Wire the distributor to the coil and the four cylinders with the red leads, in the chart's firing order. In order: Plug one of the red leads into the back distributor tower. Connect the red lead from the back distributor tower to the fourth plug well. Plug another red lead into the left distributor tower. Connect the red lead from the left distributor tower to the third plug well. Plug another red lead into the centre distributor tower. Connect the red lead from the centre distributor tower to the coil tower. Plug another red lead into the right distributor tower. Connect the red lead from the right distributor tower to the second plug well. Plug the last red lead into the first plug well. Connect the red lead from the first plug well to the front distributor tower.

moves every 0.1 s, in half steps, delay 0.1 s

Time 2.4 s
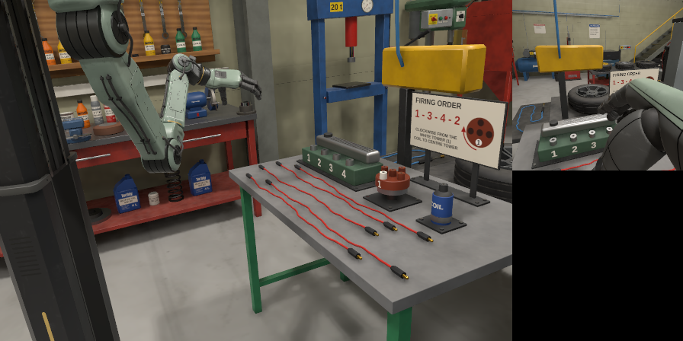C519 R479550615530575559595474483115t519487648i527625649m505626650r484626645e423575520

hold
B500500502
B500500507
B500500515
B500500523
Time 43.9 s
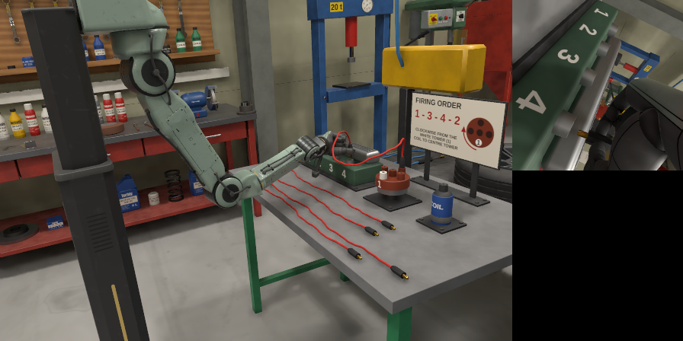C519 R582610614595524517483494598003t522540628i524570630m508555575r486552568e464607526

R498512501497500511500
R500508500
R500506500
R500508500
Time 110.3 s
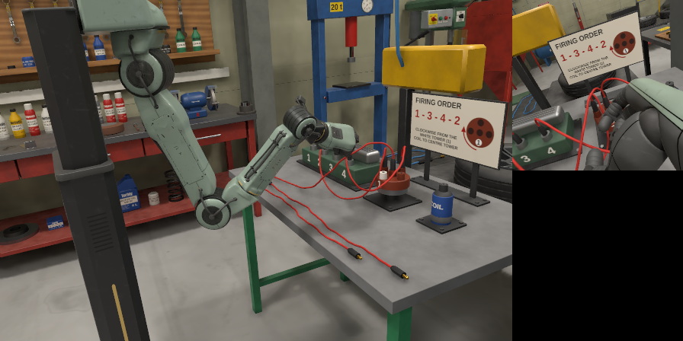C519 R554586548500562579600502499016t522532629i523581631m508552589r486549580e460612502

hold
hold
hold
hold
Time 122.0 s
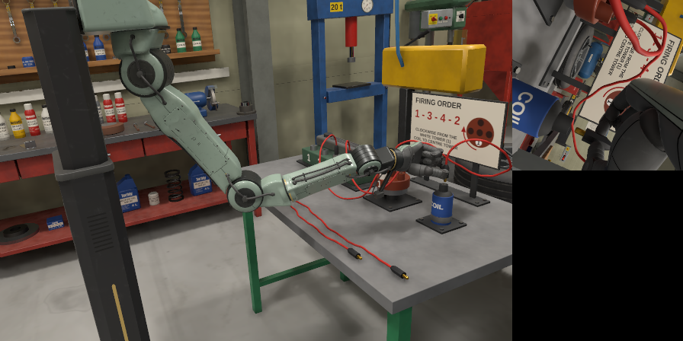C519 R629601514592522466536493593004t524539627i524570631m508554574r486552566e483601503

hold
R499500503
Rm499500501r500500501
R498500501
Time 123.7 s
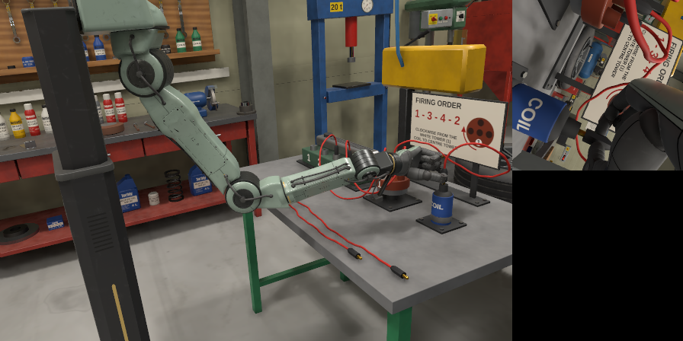C519 R629604514592522466536493593003t524540627i530570631m508554575r486552567e482601503

Rt503522489i499477485
R501504497498500501500t505523487i504477484
R502508499496500505500
R502516496495498507500
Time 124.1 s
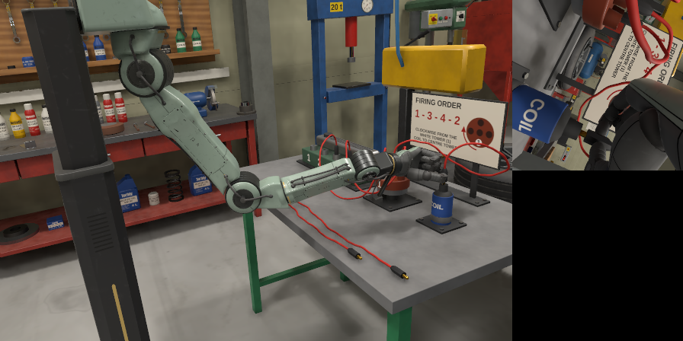C519 R629604514591522466536494593003t522540627i525569630m508554575r486552567e482601503

R501522495499488505500i505477485
R501526495499476503500
R501526495498470501500
R503526494498466501500
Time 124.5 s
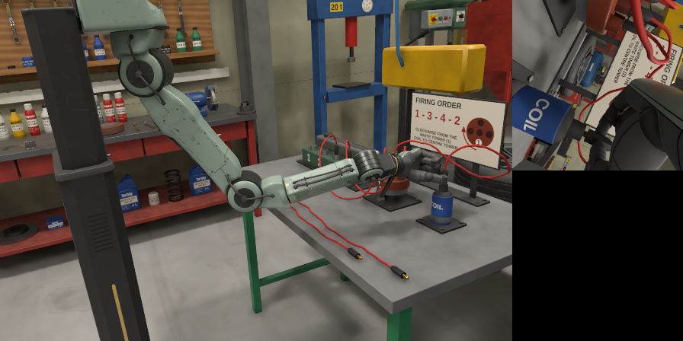C519 R629606514594524477525496597002t521541627i524570630m508554575r486552567e484600500

R504526495498478501500
R502526496499506503500
R502526499499526503500
R502520499498532501500
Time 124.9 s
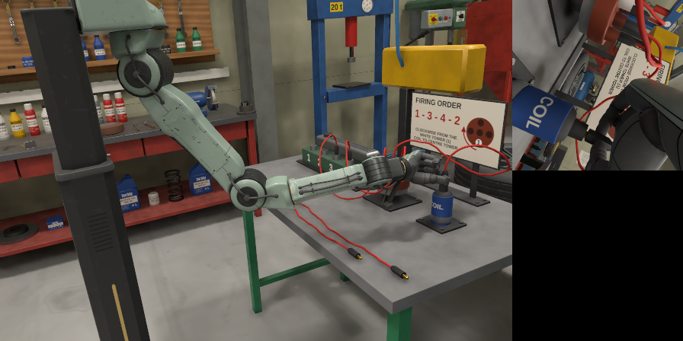C519 R629607514595525482520496598002t521541627i524570630m508554575r486552567e484600500

R501520497498528501500
R502518496499508498500
R501520495498484501500
R501514495498478501500
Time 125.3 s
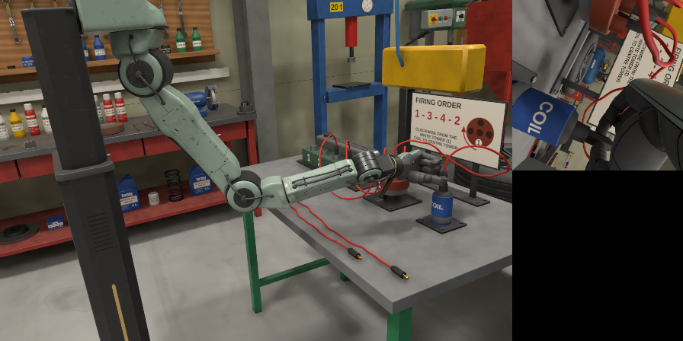C519 R629607514593524471531496595002t521541627i524570630m508554575r486552567e483600501

R502504496
R502498499
R502496499
hold
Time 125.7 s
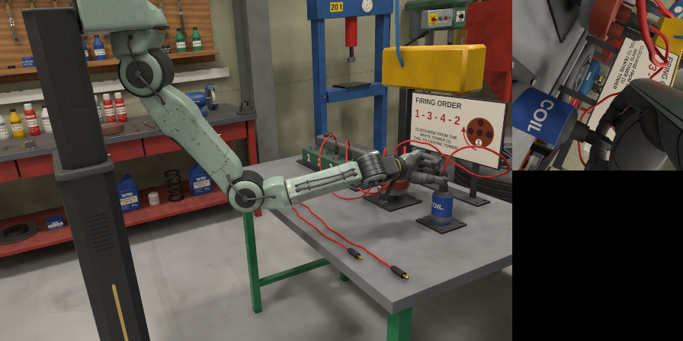C519 R629607514594525478523497597002t522541627i524570630m508554575r486552567e484600500

R501502497
R501504497
hold
hold
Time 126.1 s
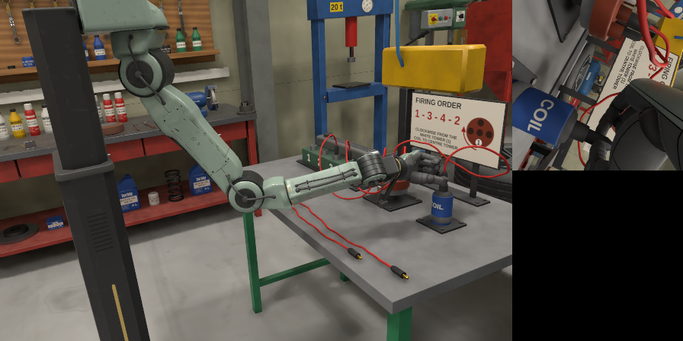C519 R629607514595524478523496597003t522541627i525570631m508554575r486552567e484600500

Rt502513494i503486492
Rt500501500i500498500
Rt500499500i500500501
Ri499500500
R503504498t501499500i500500499
Ri500500499
Rt501495500i500503499
Rt500491501i499509499m500499506r500498505
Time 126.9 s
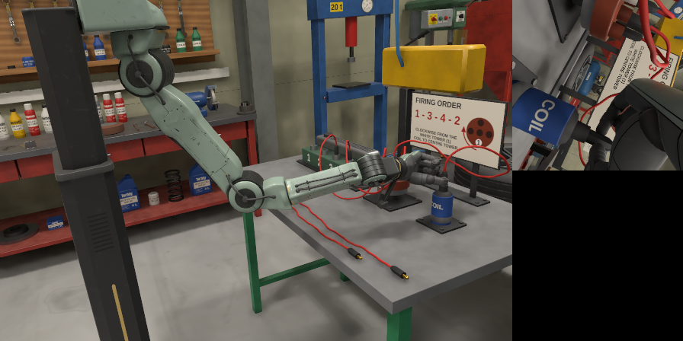C519 R629607514595524478523496597006t522539627i524573631m508554575r486552567e484600500

Rt500491502i499510499m500499507r500496508
Rt500496501i499506500m500500507r500497508
Rt500501500i500501500m500500507r500499506
Rt500502500m500500506r500500505
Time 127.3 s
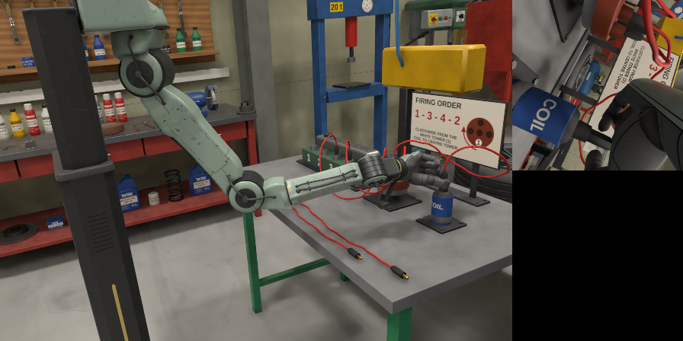C519 R629607514595524478523496597019t522530628i523582630m508554582r486549575e484600500

Rm500499506
hold
R492494502
R475484505
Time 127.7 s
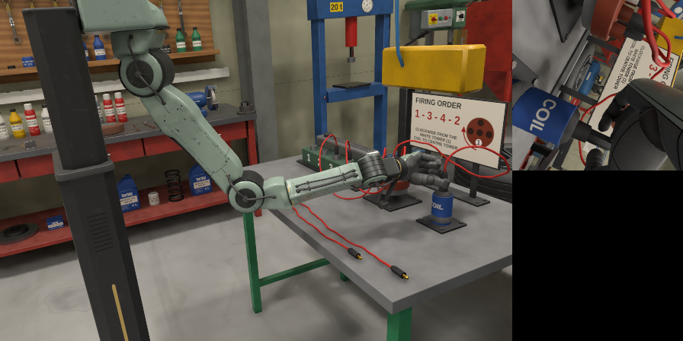C519 R629607514595524478523496597016t522532629i523581630m508553589r486549579e483600500

R457472509502502503500
R439464510503506510500
R428460503505512516500
R419466487508518521500
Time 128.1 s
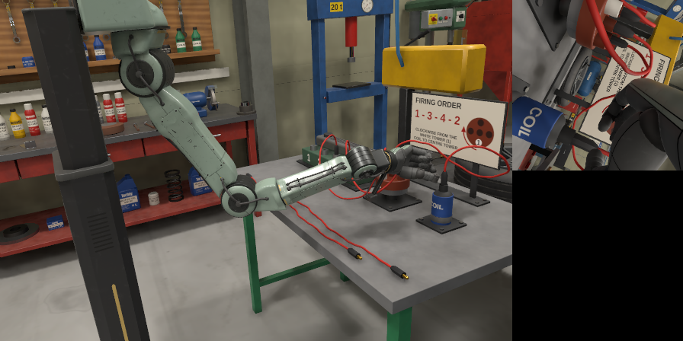C519 R618601516593529476526496596016t522532629i523581630m508553589r486549579e475605502

R411472471510522522500
R410478460511522523500
R411484455512522521500
R414486451511522519500
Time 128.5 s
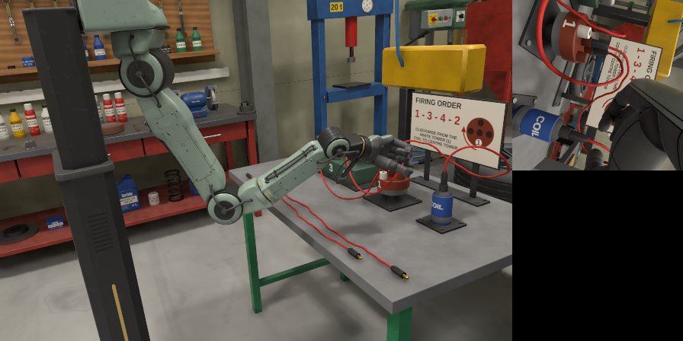C519 R598596509582546466541494591016t522532629i523581630m508553589r486549579e465610501

R414488451510522517500
R416490447509522516500
R417494442508522514500
R421498435509524511500
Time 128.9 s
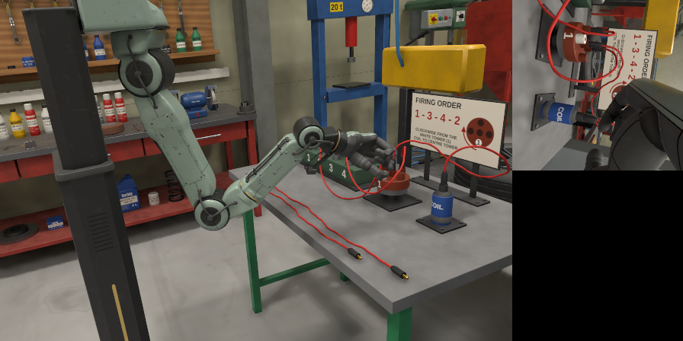C519 R579594497570558458556493583016t522532629i523581630m508553589r486549579e456613500

R430504432507524508500
R451516420505522504500
R476530415502522503500
R502548416501524502500
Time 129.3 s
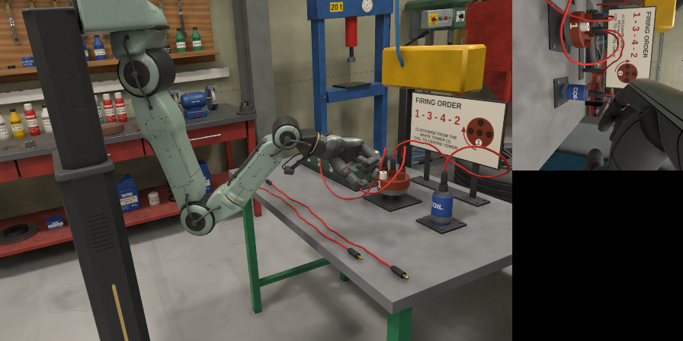C519 R565596481560563450569491572016t522532629i523581630m508553589r486549579e448614498

R523562424499524498500
R527576438496522498500
R525586451495522496500
R522594462494522494500
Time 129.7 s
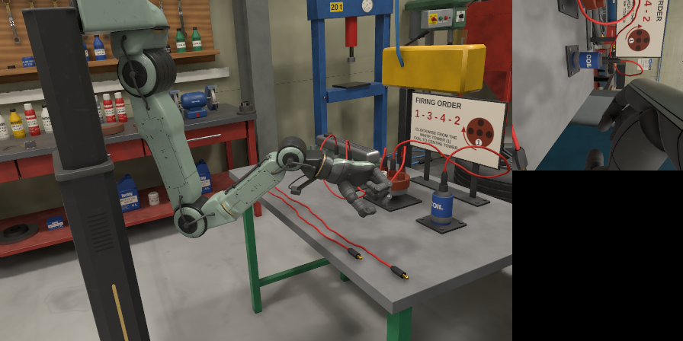C519 R569610465551562440580491559016t522532629i523581630m508553589r486549579e444615498

R520594470493520492500
R516586477493516492500
R515572482494512494500
R511554487496506498500
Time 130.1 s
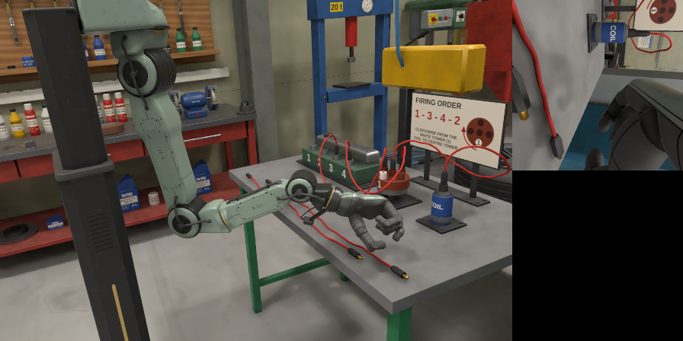C519 R573629458545558431587489548016t522532629i523581630m508553589r486549579e441616500

R508538491
R503518494
hold
R501500502
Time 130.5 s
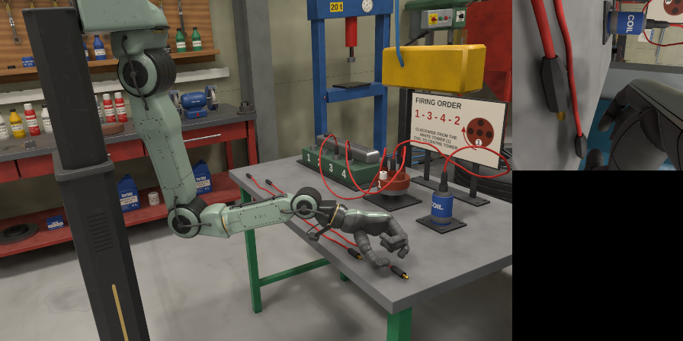C519 R574636455544556430588490546016t522532629i523581630m508553589r486549579e441616499

hold
R502504496
R509514483500502500500
R515526475
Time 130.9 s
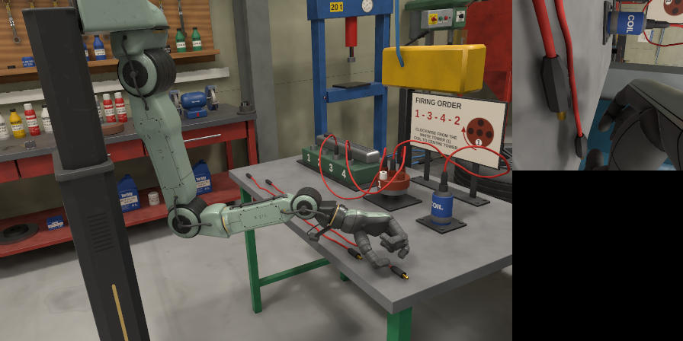C519 R574636455544556430588490546016t522532629i523581630m508553589r486549579e442615499

R512532484
R503528494
R499516498
hold
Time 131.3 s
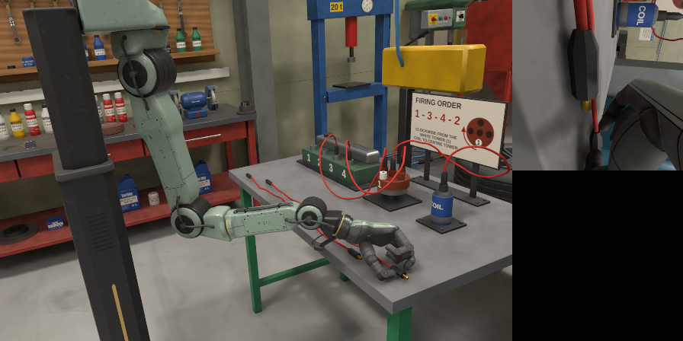C519 R577642452543556429588489546016t521532628i523581630m508553589r486549579e443615498

Rt502500501
hold
Rt502501501i500498501
Rt501504500i500496500
Ri500495500
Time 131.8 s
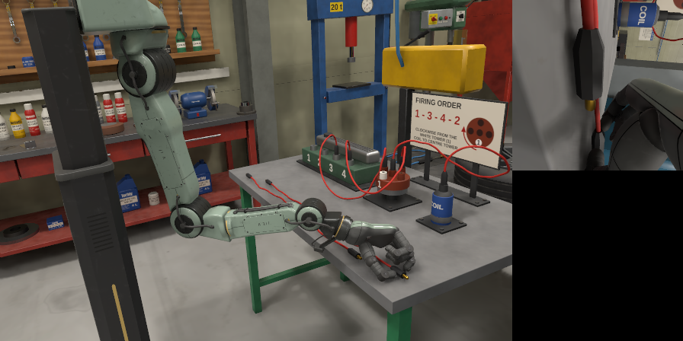C519 R576642452543556429588490546014t521533628i523579631m508553589r486549579e443615498

Ri500495500
Rt502502500i501495500
Ri501495500
Rt502502501i501495500
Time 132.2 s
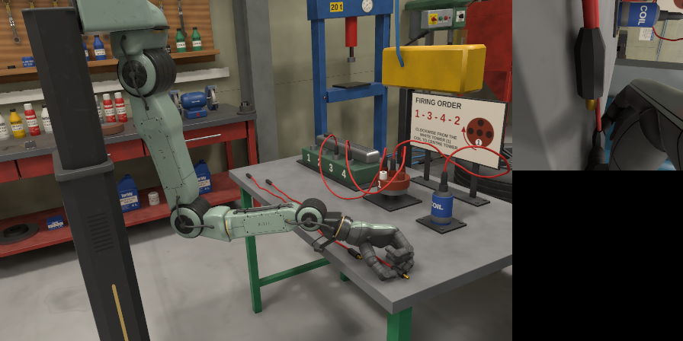C519 R576642452543556429588490546008t521536628i524573631m508553589r486549579e443615498

Rt501503501i500495500
Rt501501501i499500500
Rt502505497i501494496m500500499r500500499
Rt503515492i503485490m500500496r500500497
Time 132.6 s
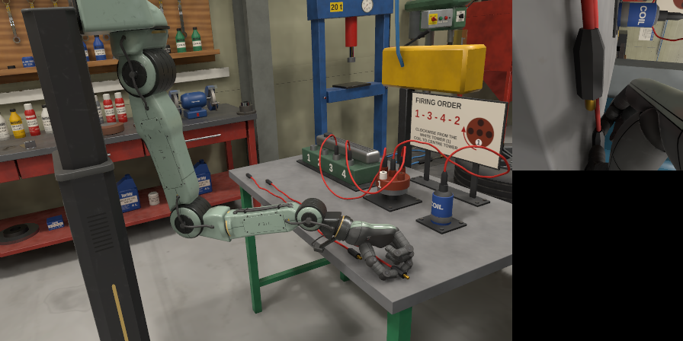C519 R576642452543556430588490546006t521538629i524572631m508553589r486549579e443615498

Rt504524487i505477485r500500496
R500496504502500499500m500500496
R502478511504500495500t505525487i505476485m500500496r500500497
R505456516507498489500t504523488i504478487m500500496r500500497
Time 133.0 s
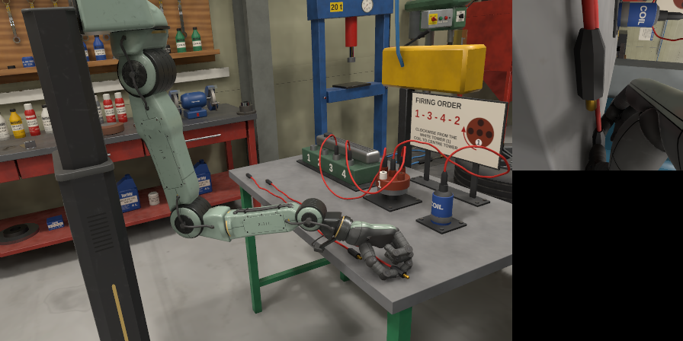C519 R577642452544557430588489546004t521539628i525570630m508553585r486549575e443615498

R504438523514498480500t504519490i504482489m500500496r500501497
R505428525522496474500t503515493i502485492m500500496r500501497
R506426526525496472500t503512495i502489494r500501497
R508426525526496473500t503514494i503487493m500500497r500501497
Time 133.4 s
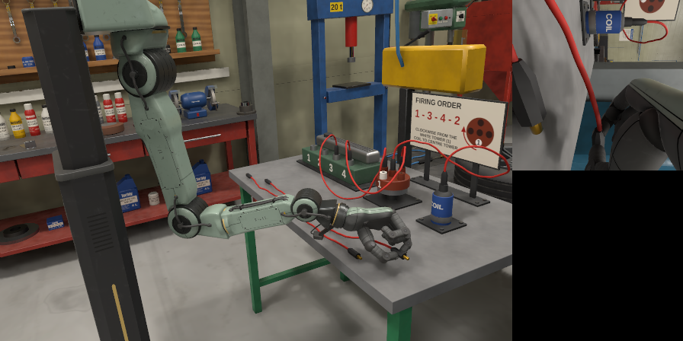C519 R578628458554557438584469545004t521538629i524570631m508553580r486550572e440616499

R506426526529496474500t503517492i503484491m500500497r500501497
R506426526530496476500t503519490i503482489m500501497r500501497
R507428528531496477500t503522488i503480487r500501498
R510428529532496479500t504524487i504478485
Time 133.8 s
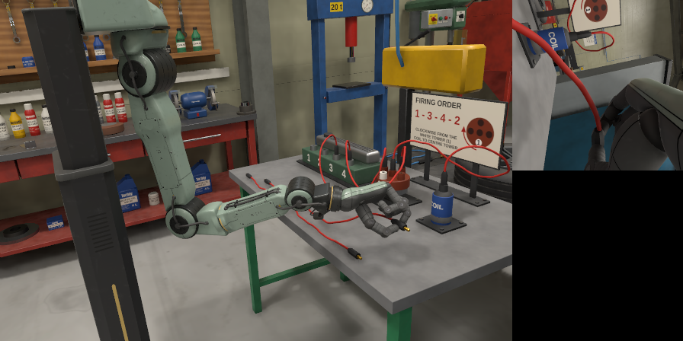C519 R580612464566558453575445537004t521539628i526570631m508553576r486551568e440616499

R510430533534496483500t505525485i503477483
R510432541536498486500
R511436547535498489500t504523487i504478486
R513440550536498491500t504520489i504481488r500501499
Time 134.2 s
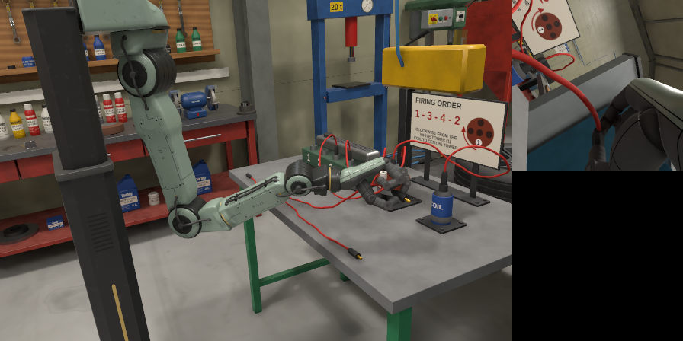C519 R582596473574560470566428521004t521539629i525570631m508554576r486551567e443615499

R513446555537498492500t503518490i503483489m500501499
R513452562538498494500t503515492i502486491
R515458565537498497500t503518491i503483490
R515464570539498500500t504520489i504481488r500500501
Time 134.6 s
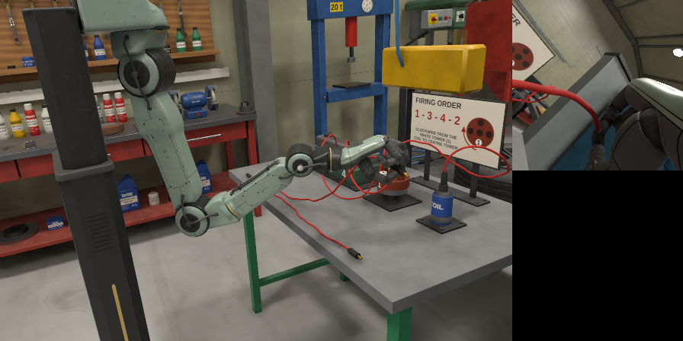C519 R586585487578562488562422501005t521538629i524570631m508555575r486552566e448614500

R515472574540498505500t504523487i504479486m500500501
R516478576538498506500t505525486i503477484
R516484579536498509500t505525485
R517488580536500514500
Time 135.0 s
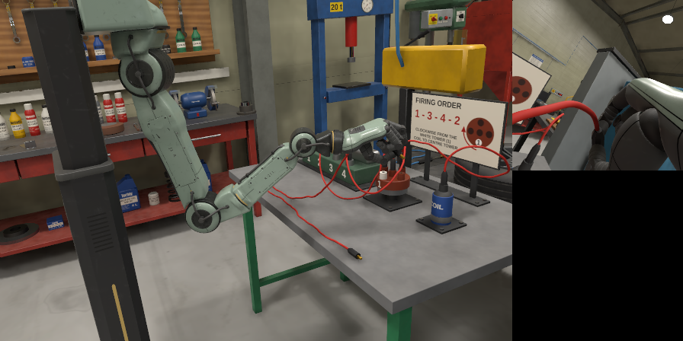C519 R589579504576565507565427479005t521539628i525570631m508555575r486552567e455613503

R516494583535500517500
R516498583533500518500
R517498585533502520500
R518498587530504524500
